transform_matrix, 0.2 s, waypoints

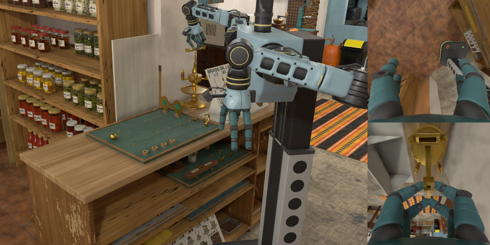R 133 -780 347, -25 -22 -94, 64 -77 1, 13, tips 18 -14 130, 19 15 130, -19 5 126, -19 -5 126. L 263 427 336, 0 0 -100, 0 -100 0, 112, tips 19 66 131, 19 -66 131, -19 -66 131, -19 66 131. Base. Camera 552 1350 751, -15 -92 -37, -99 16 1
right matrix: 0.726 0.641 -0.250 0.133 0.603 -0.768 -0.216 -0.780 -0.330 0.006 -0.944 0.347; gripper: 0.013; thumb: 0.018 -0.014 0.130; index: 0.019 0.015 0.130; middle: -0.019 0.005 0.126; ring: -0.019 -0.005 0.126
left matrix: 1.000 0.000 -0.002 0.263 0.000 -1.000 0.001 0.427 -0.002 -0.001 -1.000 0.336; gripper: 0.112; thumb: 0.019 0.066 0.131; index: 0.019 -0.066 0.131; middle: -0.019 -0.066 0.131; ring: -0.019 0.066 0.131
base: 0.000 0.000 0.000

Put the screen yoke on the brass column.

right matrix: 0.726 0.641 -0.248 0.133 0.603 -0.767 -0.219 -0.780 -0.331 0.009 -0.944 0.343; gripper: 0.000; thumb: 0.018 0.011 0.117; index: 0.019 -0.025 0.101; middle: -0.019 -0.023 0.106; ring: -0.019 0.023 0.106
left matrix: 1.000 0.000 -0.001 0.263 0.000 -1.000 0.000 0.428 -0.001 0.000 -1.000 0.336
